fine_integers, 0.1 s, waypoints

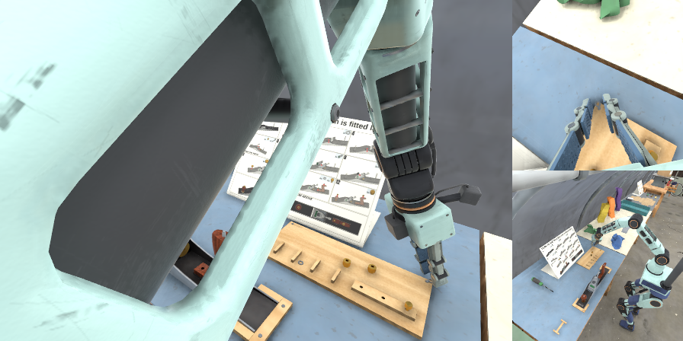R 685 -98 40, 33 -35 -88, -74 -68 -1, 22. Base. Camera 136 -51 423, 75 53 -41, 59 -81 4
68514,-9813,3958,26273,-11568,6771,2200,0,0,0

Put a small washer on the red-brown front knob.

68561,-9945,4001,26158,-11563,6836,2200,-26,-46,-1
